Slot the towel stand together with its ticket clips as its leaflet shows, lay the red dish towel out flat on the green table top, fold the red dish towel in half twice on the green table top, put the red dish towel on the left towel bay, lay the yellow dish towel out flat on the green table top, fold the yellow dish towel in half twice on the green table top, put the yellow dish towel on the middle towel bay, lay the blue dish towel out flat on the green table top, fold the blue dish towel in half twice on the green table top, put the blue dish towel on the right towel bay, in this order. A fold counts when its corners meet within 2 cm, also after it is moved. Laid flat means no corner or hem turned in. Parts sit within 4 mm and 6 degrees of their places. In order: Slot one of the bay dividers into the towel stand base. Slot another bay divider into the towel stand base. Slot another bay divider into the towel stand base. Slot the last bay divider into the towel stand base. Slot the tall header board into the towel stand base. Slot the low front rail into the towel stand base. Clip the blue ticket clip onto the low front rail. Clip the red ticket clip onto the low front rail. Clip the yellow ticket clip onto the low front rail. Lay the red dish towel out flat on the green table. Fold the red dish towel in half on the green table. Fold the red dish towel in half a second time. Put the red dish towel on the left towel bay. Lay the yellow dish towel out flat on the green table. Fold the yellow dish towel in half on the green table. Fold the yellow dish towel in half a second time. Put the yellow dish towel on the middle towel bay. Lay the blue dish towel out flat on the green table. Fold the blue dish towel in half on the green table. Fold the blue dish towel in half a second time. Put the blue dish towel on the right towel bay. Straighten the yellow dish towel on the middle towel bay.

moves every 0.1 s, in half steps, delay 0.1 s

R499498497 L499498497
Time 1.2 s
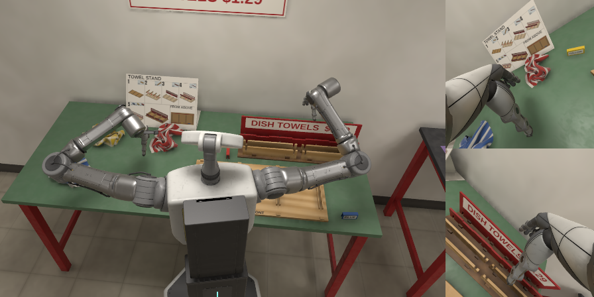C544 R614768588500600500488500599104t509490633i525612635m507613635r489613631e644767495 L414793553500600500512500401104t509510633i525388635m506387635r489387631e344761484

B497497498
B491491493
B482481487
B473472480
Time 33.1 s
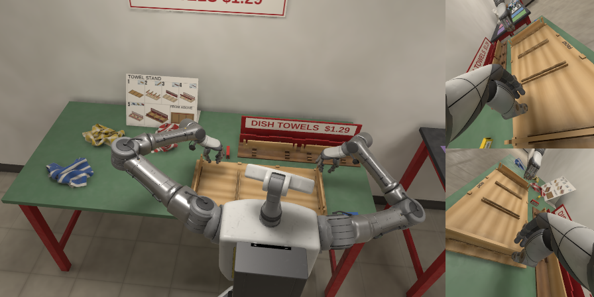C544 R632811531500600499407500537020t516532634i525569636m506569636r489569631e687786447 L498811546499600499401499484020t516468634i524431636m507432635r488430631e412740485

R519500548503536499500 L577500542503464499500e550498549
R519500548503536499500 L577498542503464499500
R519500548503536499500 L576498541503464499500
R520500550501538498500 L577500542503462499500
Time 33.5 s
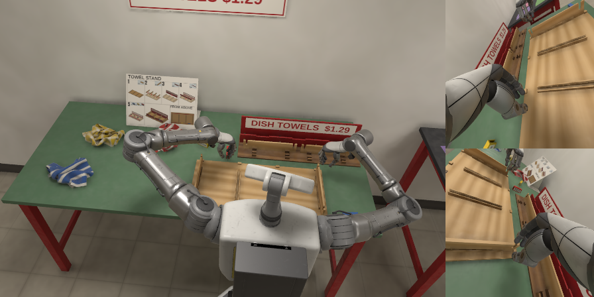C544 R635812540500600499418500558020t516532634i525569636m506569636r489569631e685787450 L512812554500600499408499462020t516468634i524431636m507432635r488430631e422740495

R518500549501538498500 L576502544503462499500
R518498549503536499500 L575502543503464499500
R519500548503536499500 L576500541503464499500
R521500549501536498500 L577500542503462499500
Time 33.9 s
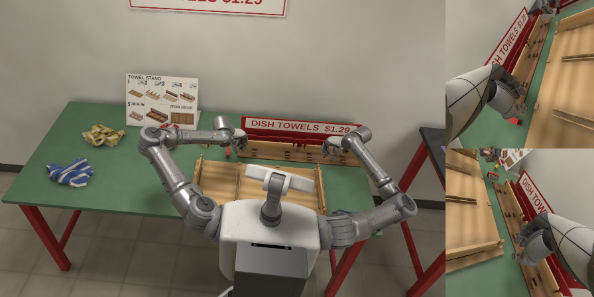C544 R640812553500600499440501580020t516532634i525569636m506569636r489569631e683787455 L530812565500600499423499436020t516468634i524431636m507432635r488430631e435744506

R518500549501536498500 L575500543502462501500
R518500549503536499500 L575500543502464501500
R518498549503536499500 L576500544503464499500e596516534
R518500549501538498500 L576500544503462499500
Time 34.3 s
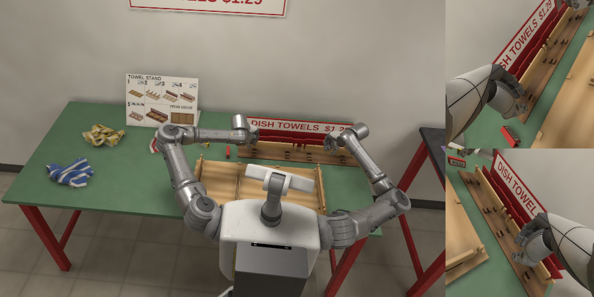C544 R644812564500600499463501593020t516532634i525569636m506569636r489569631e679788461 L547812575500600499444499417020t516468634i524431636m507432635r488430631e452749515

R518500549501538498500 L575500543502462501500
R517504547501536498500 L571504541502464501500
R515502546501534498500 L568506539503466502500
R511512541501530498500 L556512535503470502500
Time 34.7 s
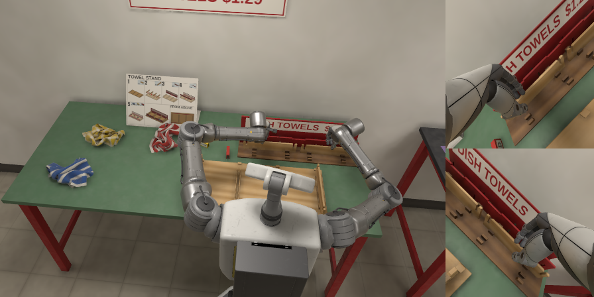C544 R649813575499600499490501599020t516532634i525569636m506569636r489569631e673788469 L563812585500600499468499405020t516468634i524431636m507432635r488430631e474751520

R509522533502524497500 L540522530503474499500
R505534524501518498500 L522534522503482499500e562526501
R501540514501512498500 L508542514502488501500
R498540508 L500542507
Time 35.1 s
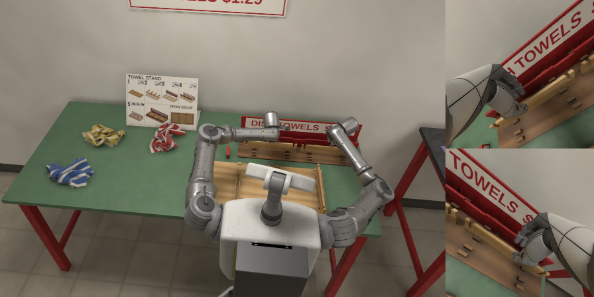C544 R651817583500600499509501600020t516532634i525569636m506569636r489569631e667790474 L573817592500600500486500401020t516468634i524431636m507432635r488430631e491755521

R498536503503502499500 L498540503
R498534499 L498534499501498498500
R498530496 L498530496
R498520496 L497520498
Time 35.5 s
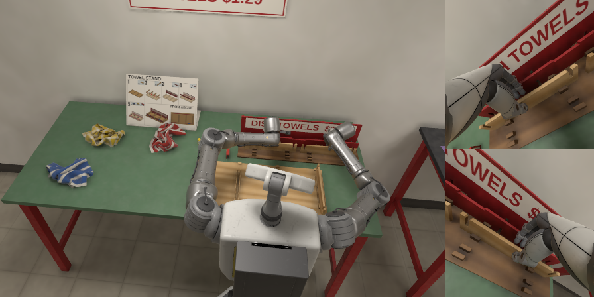C544 R651826585500600500511500599020t516532634i525569636m506569636r489569631e665794474 L573826593500600500489500401020t516468634i524431636m507432635r488430631e494761520

R497512498 L497512498
hold
Lm500499501
hold
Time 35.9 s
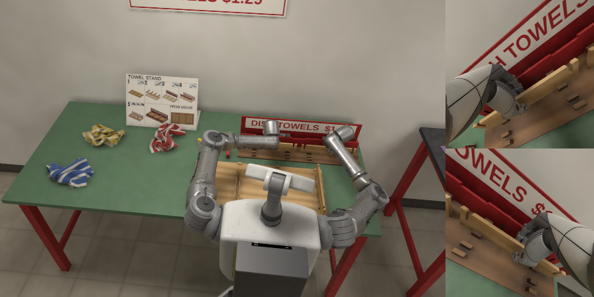C544 R651830584500600500511500599020t516532634i525569636m506569636r489569631e665796473 L573829593500600500489500401020t516468634i524431636m507432635r488430631e494763520

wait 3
R498496499 L497498498
hold
R497496498 L497498498
hold
hold
Rt500502500i500498500m500498500r499499501 Lt500499501i500502500m500503500r501501500
Rt501505500i500495500m500495500r499496500 Lt501496501i500505500m500506500r501504500
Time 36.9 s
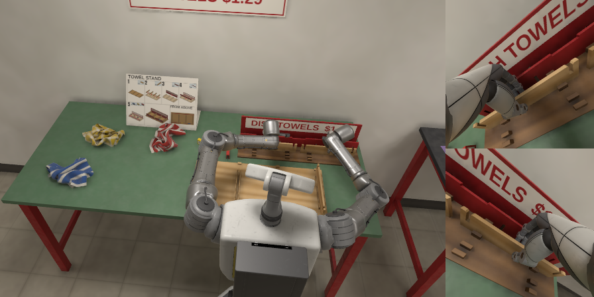C544 R651829585500600500511500599020t516532634i525569636m506569636r489569631e665796473 L573829593500600500489500401021t516468634i524431636m507431636r488430631e494763520

Ri500495500m500495500 Li500505500
Rt501505500i500494500m500494500r500495500 Lt501494500i500506500m500506500r500504500
Rt501504500i500494500m500494500r500496500 Lt501493500i500506500m500506500r500504500
Rt501504500i500494500m500494500r500496500 Li500506500m500506500r500504500
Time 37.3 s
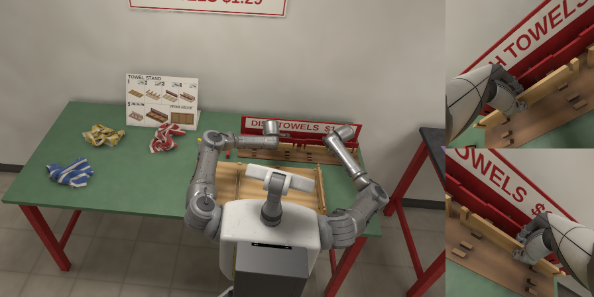C544 R651829585500600500511500599009t516538634i525563636m506563636r488564631e665796473 L573829593500600500489500401009t516463635i525437636m507438636r489435631e494763520

Rt501504500i500494500m500494500r500495500 Lt501494500i500506500r500504500
Rt500504499i500498499m500499499r500493500 L497498498t501495498i500502499m500503498r500505500
Rt501510497i499496498m500498498r500494500 Lt501489496i499504498m499503498r500508500
Rt502515494i498494496m500497497r500498499 Lt502484494i499507496m499505497
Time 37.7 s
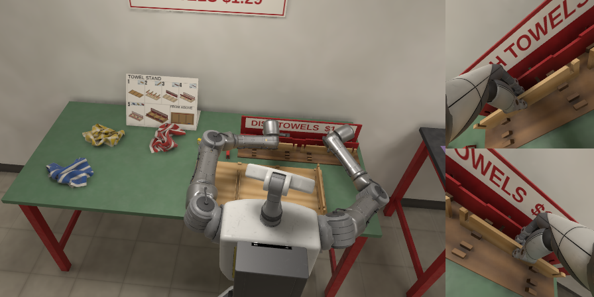C544 R651829585500600500511500599005t516538635i525559636m506560636r488559632e665796473 L573829593500600500489500401005t516461635i525441636m507440636r489440631e494763520

Rt502516494i498493497r501497499 Lt502483494i499508497r500502499
Rt502516494i499492497m500496498 Lt502483494r500504498
Rt501515495r500497499 L498496496500500500500t502484495
Rt501515495i499491497r500496498 Lt502484495r500503499
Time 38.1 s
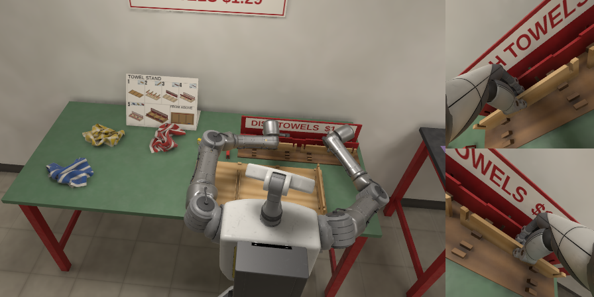C544 R651829585500600500511500599004t517540634i525559635m507560635r489559632e665796473 L573830593500600500489500401003t517460635i525441636m506441636r489441632e494763520

Rt501515495 Lt502484495
Rt501515495 Lt502484494i498507497
R498490499t501515495i498492497 L497492498t502484494
R498484496t501515495 L497484498t502484494r500504498
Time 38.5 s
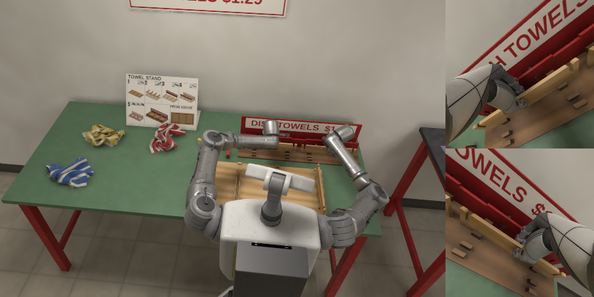C544 R651829585500600500511500599004t517539634i525559635m507559635r489559632e665796473 L573829593500600500489500401003t517460635i525441635m506441636r489441632e494763520

R498470496t502515495m500496499 L498472496t501484495
R496458495t502515495 L497460494t501484495
R495444493t502515495 L493446492t501484495r500503499e498468503
R492436486498500499500t502515495e507470508 L487438486t501484495e489458503
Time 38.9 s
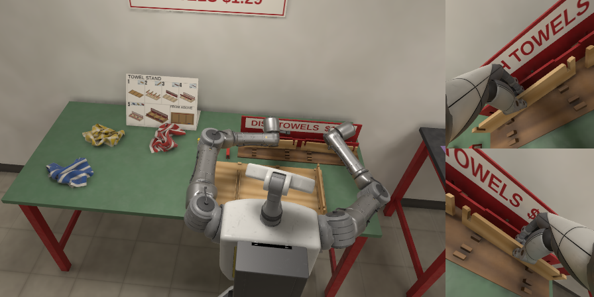C544 R651823584500600500511500599004t517540634i525559636m507559635r489558631e665794474 L572823593500600500489500401003t517460635i525440635m506441636r489442631e492760521

R487432479498498499500t502515495 L481432477500504500500t501484495i499509497
R480432470500492500500t502515495 L475434472500508500500t501484495
R468454463500484500500 L467454465499516502500t501484495
R459470463500478500500 L465470461499522502500t501484494
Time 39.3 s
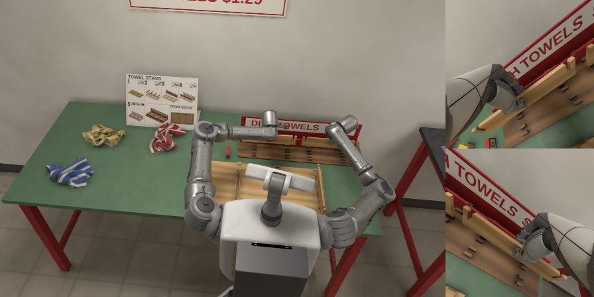C544 R649811580500600500509500600004t517540634i525559636m507559636r489558631e669788473 L569811589500600500486500401003t517460635i525440636m506441636r489442631e485751521

R452486463499472502500 L461486459500528500500t501484494m500504498
R448492461499470502500 L458494460498530499500t501484494
R447496460498468499500 L458496460498532499500t501484495r500503499
R447496460498466499500 L459498458498534499500t501485495e440492489
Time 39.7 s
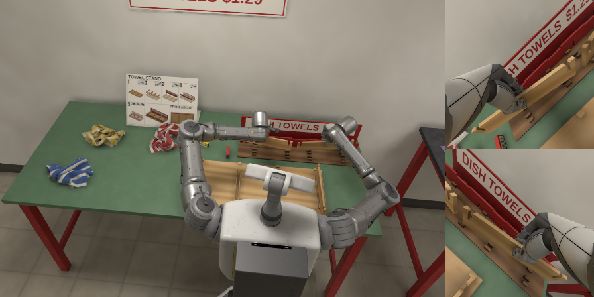C544 R638807571500600500487500599003t517540634i525559636m507559636r489558631e672789470 L561807580500600501465501406003t517460635i525440636m506441636r489442631e471748519

R447496460499466502500 L458498457497534501500t501485495
R447498460499468502500 L458498457499532502500t501484495
R447498460499468502500 L459498458500532500500t501484495
R447496460499468502500 L459498458498532499500t501484495
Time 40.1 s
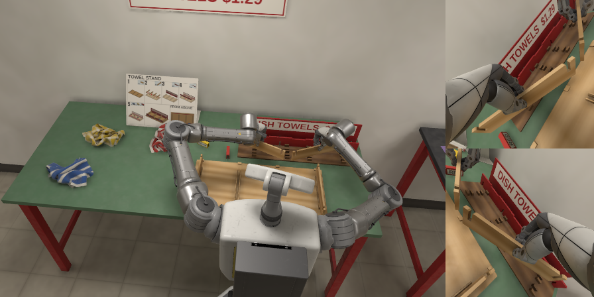C544 R627807563501600500463500593003t517540634i525559636m507559636r489558631e674789467 L552807571499600501444500417003t517460635i525441636m506441636r489442631e457746516

R447496460499466502500 L458496457498532499500t501484495
R445498459499466502500 L459498458498534499500t501484495r500503498
R446500458499468502500 L462500458498534499500t501484495
R446500458500468500500 L466502455497532501500t501484495e465482480
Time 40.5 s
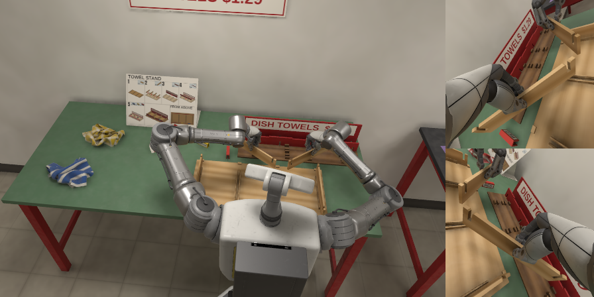C544 R618807555500600500444500583003t517540634i525559636m507559636r489558631e675790466 L545807563500600501427501431003t517460635i525441636m506441636r489442631e445745511

R444502457500466500500 L470502453499532502500t501484495m500503499r500502499
R442504456497466501500 L474502453500532500500t501484495
R442504456497468501500 L474504453498532499500t501484495
R441504457499468502500 L474506453497532501500t501484494
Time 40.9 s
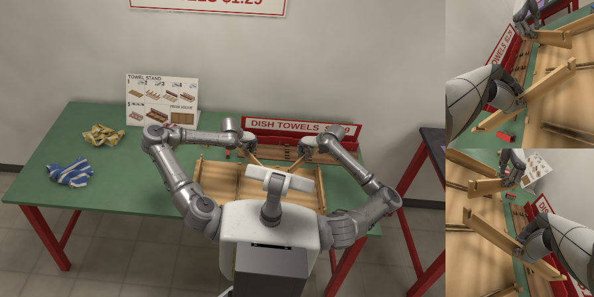C544 R605808545501600500424501565003t517540634i525559636m507559636r489558631e674791466 L538808552500600501412500453003t517460635i525440636m507441636r489442631e436742506

R442504456499468502500 L475506451497532501500t501484494m500504498
R444504457500468500500 L475504451500532500500t501485494
R444504457500468500500 L476504449500534500500t501485494
R442504456499468502500 L475504451500534500500t501485495e484496488
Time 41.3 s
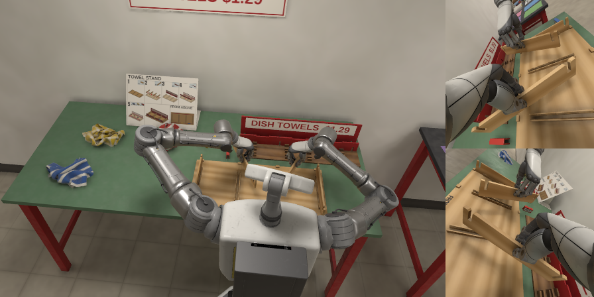C544 R593809536501600500411500545003t517540634i525559636m507559636r489558631e672793468 L533809542500600501403500476003t517460635i525440636m507441636r489442631e430740502

R442504456499468502500 L475506451497532501500t501485495e484496488
R444504457500468500500 L477506452497530501500t501485495e487500490
R449510460500470500500 L479510456499528502500t501484495e491504492
R458514465499476502500 L482514462499526502500t501484495
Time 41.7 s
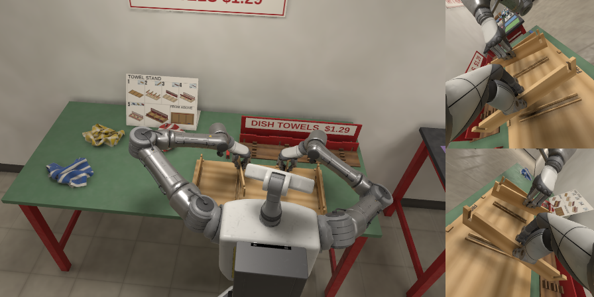C544 R581810526501600500403500523003t517540634i525559636m507559636r489558631e668794471 L528811532500600501400500499003t517460634i525441636m507441636r489442631e426739498

R471522474497484501500 L488524472497518501500t501484495
R485530487500490500500 L493532484498510499500t501484495
R492536493 L497536494500504500500t501485495
R498534496 L499534497t501485495m500503499
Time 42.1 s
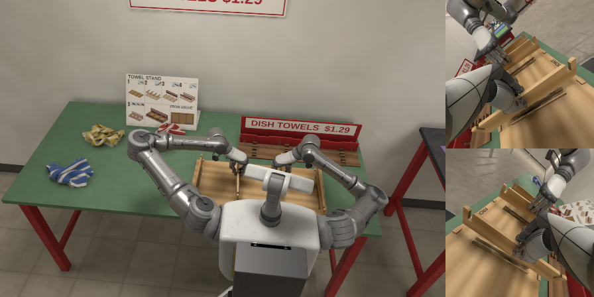C544 R575816522500600500401500512003t517540634i525559636m507559636r489558631e665797473 L526817527500600500401500511003t517460635i525441636m507441636r489442631e424742497

R501526498 L501524498t501484495
R501516498 L500516496t501484495
R501506498500500500500 Lt501485495
Lt501485494i498509496
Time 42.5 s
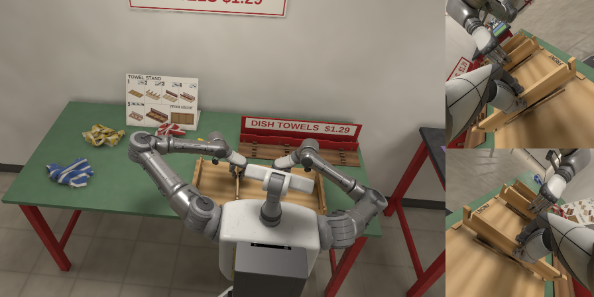C544 R575822522500600500401500512003t517540634i525559636m507559636r489558631e664801471 L526822527500600500401500511003t517460635i525441636m507441636r489442631e424746498

Lt501485494
L501498498t501485495
R499496497 Lt501485495
Lt501485495
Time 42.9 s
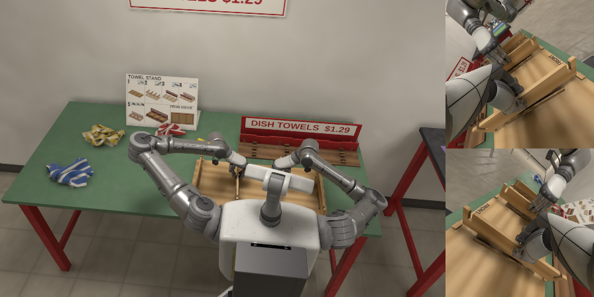C544 R575822522500600500401500512003t517540634i525559636m507559636r489558631e664801471 L526822527500600500401500511003t517460634i525441635m507441636r489442631e424746498

L501498498t501484495
L504498498t501484495
Lt501485495
Lt501485495
L499498497t501485495r500503498
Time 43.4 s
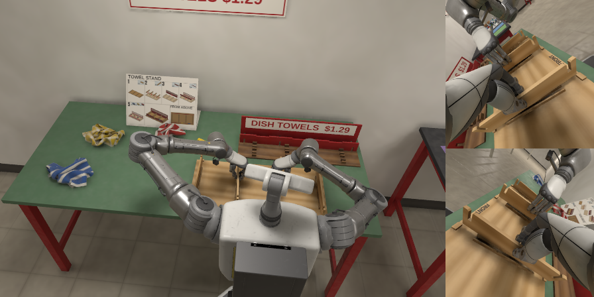C544 R575822522500600500401500512003t517540634i525559636m507559636r489558631e664801471 L526822527500600500401500511003t517460635i525441635m507441636r489442631e425746498

Lt501485495
R502500497499496502500 L499500497500504500500t501485495
R502504497498492503500 L501504498497508501500t501485495r500502499
R502508497498490503500 L501506498496510500500t501485495
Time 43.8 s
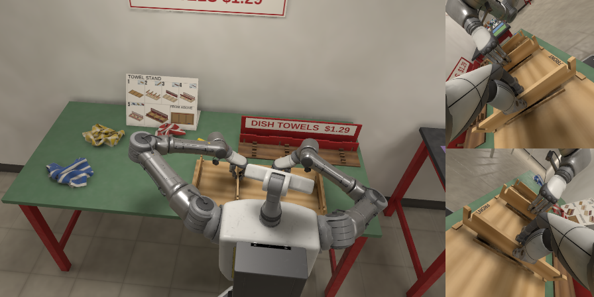C544 R575822522500600499401500510003t517540634i525559636m507559636r489558631e664801471 L526822527500600500401500512003t517460635i525441635m507441636r489442630e425746498

R500508496499492502500 L502504497497508501500t501485495
R500504496 L500502496t501485495r500502499
R500502496 L500504496t501485495
R501504498i499493497 L499506497t501485495
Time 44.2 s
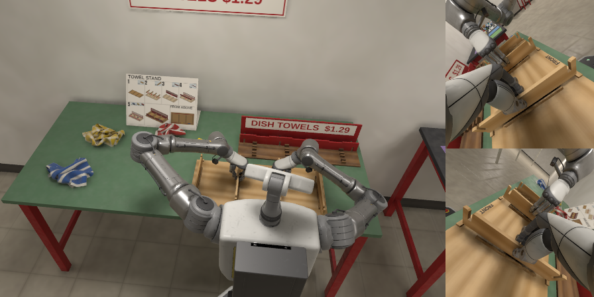C544 R575824521498600498400498505003t517540634i525559636m507559636r489558631e664802470 L526823527500600498401500517003t517460635i525441635m507441636r489442630e426747500

R501506498 L501506498t501485495
R501508498 L501506498t501485495
R499508497 L499506497t501485495
R499508497 L499506497t500485495
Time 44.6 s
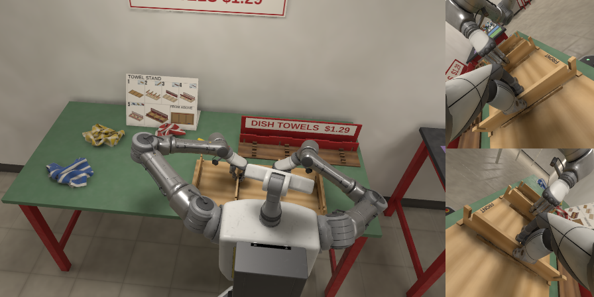C544 R575825521498600498400498505004t517540634i525560635m507559636r489558631e664802470 L526825527499600498401500517003t517460635i525441635m507441636r489442630e426748500

R501506498 L499506497t500485495
R501506498 L501508498t500485495i498509497e506502506
R501508498 L501508498t500485495e506502506
R501512498 L500510500t500485495e503506502
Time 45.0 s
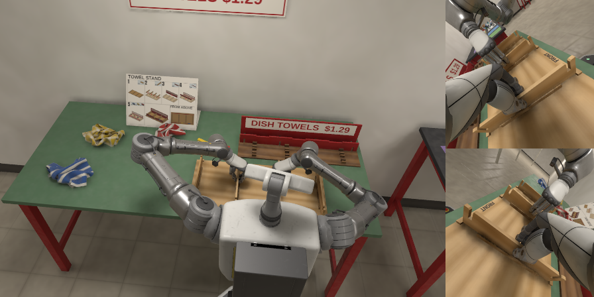C544 R575827521498600499400498505003t517540634i525559635m507559636r489558631e664803469 L526827527500600498401500517003t517460635i525441635m507441636r489442630e426749500

Lt500485495r500501499e503506502
R500496500e497494501 L500496500t500485495
Lt500485495e501498503
Lt500485495m499504498r500501500
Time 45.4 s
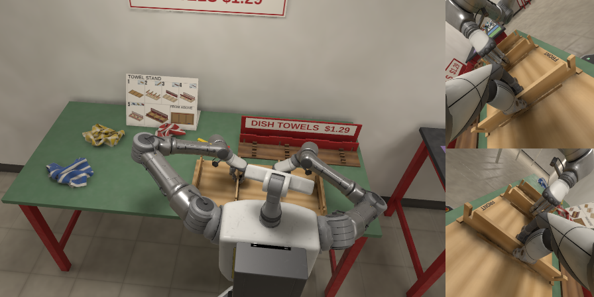C544 R575827522498600498400498505004t517540634i525560635m507559636r489558631e664803469 L526827527499600498401500517003t517460635i525440636m507441636r489442630e427748500

Lt500485495
Lt500485495
Lt500485495
Lt500485495
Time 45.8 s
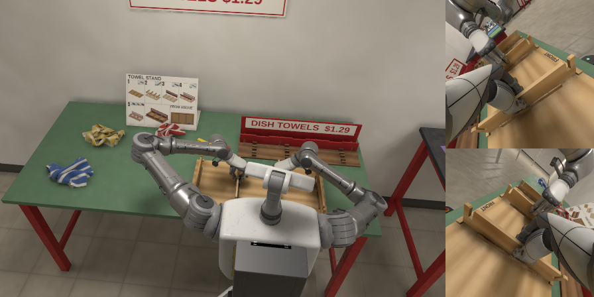C544 R575827521498600498400498505004t517540634i525560635m507559636r489558631e664802469 L526827527499600498401500517003t517460635i525440636m507441636r489442630e427749500

R500496500 L500498500t500485495
Lt500485495
R500498500 Lt500485495
R501502498502500501500 Lt500485495
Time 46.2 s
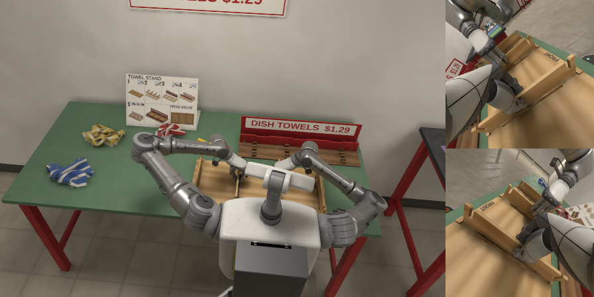C544 R575827522498600498400498505004t517540634i525560635m507559636r489558631e664802469 L526827527500600498401500517003t517460635i525440636m507441636r489442630e427749500

R502506497506500501500 L502502497503502499500t500485495
R502508497 L502506497t500485495
R500506496 L499506497t500485495
R499506497 L499506497t500485495
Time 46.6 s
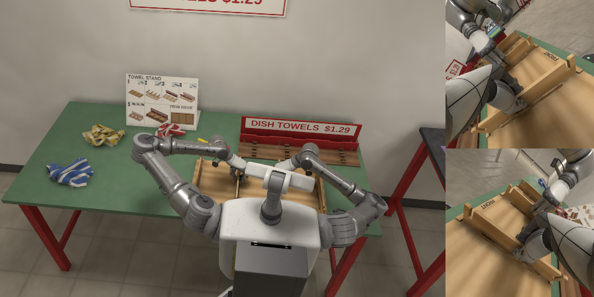C544 R576828521498600501400498505004t517540634i525560635m507559636r489558631e664803467 L526828527500600499402500518003t517460635i525440636m507441636r489442630e427749500

R501506498i499493498r500496498 L499504497t500485495
R501504498 L501502498t500485495
Lt500485495
Lt499485495
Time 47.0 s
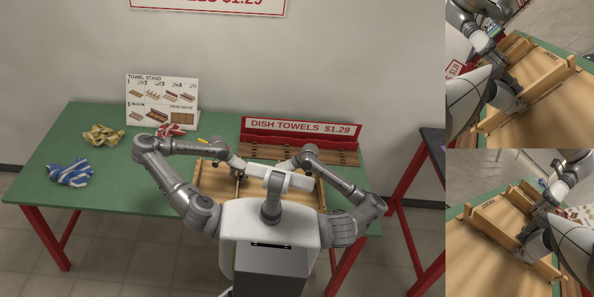C544 R575829521498600501400498505003t517540634i526560636m507559636r489558631e664804467 L526829527500600499402500518003t517460635i525441636m507441636r489442630e427750501

Lt499485495
Lt499485495
Lt499485495
Lt499485495
R501502498t502507498i499496499m500498499r500499499 Lt499492498i499505498m500502499
R501500498t500499500i500499500m500499500r500499500 L498498499t500501500i500501500m500501500r500501500
R501498498i500501500m500501500r500501500 L498496499i500499500m500499500r500499500
Li500499500
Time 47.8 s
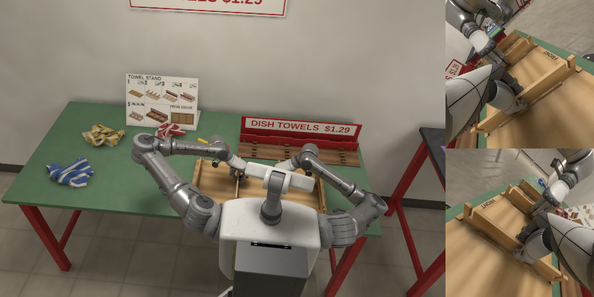C544 R575829521498600501400498505005t517538634i526560636m507559636r489558631e664804467 L526829527500600499402500518005t516462635i525440636m507441636r489442630e427750500

Rt500500499i500501500m500502500r500502500 Lt500500499i500499500m500498500r500498500
Rt500499500i500501500m500502500 Lt500501500i500499500r500498500
R501492498t499495500i500506500m500505500r500505500 L502490497t499505500i500495500m500495500r500495500
R501480498t499492500i499510499m500509500r500509500 L502478497t499507500i500491500m500491500r500491501
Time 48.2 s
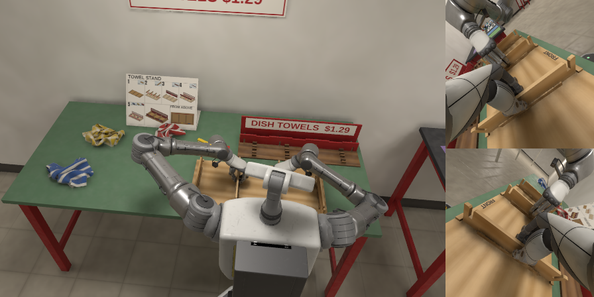C544 R576829521498600501400498505008t516537634i526562636m507561636r489560631e664803467 L526828527500600499402500518008t516463634i525438636m507439636r489440630e427750500

R499466497m500509499r500509500 L499468497t499507500m500491500r500490501
R499458497t499497500m500506500r500508500 L499458497t499504500
R499464497i500501500 L499464497t500501500
R499480497 L499482497
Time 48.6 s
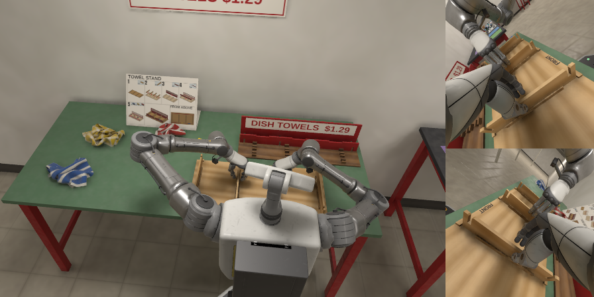C544 R576822521498600501400498505025t515530634i525571635m507571635r489570631e665800469 L526821527500600499402500518024t515470635i525430636m507429636r489429631e426747500

Lm500500499
hold
hold
hold
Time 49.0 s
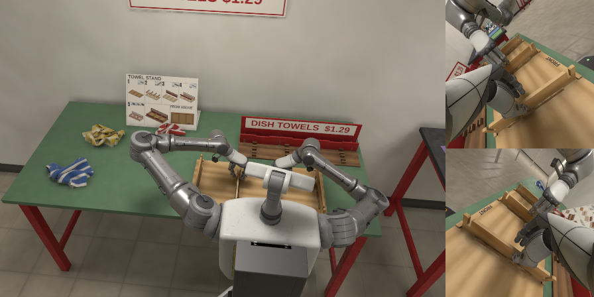C544 R575820521498600501400498505024t515531634i525571635m507571636r489572631e665799470 L526820527500600499402500518024t515470634i525429636m507429635r489429631e426746499

R501500498
L501498498
R501500498
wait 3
R507488504500504500500 L501490503501496498500
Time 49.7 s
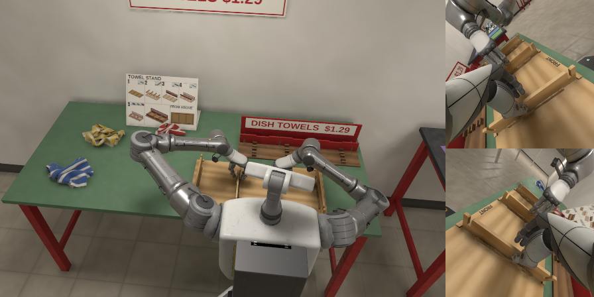C544 R576821521498600501400498505024t515531634i525571635m507571636r489572631e665799470 L526820527500600499402500518024t515470634i525429636m507429635r489429631e426746499

R514476512500510500500 L503476511501490498500
R522458522501518498500 L502458524502482501500e504472498
R533444531499524497500 L505446535502474501500
R545438542498530499500 L508442546500468500500
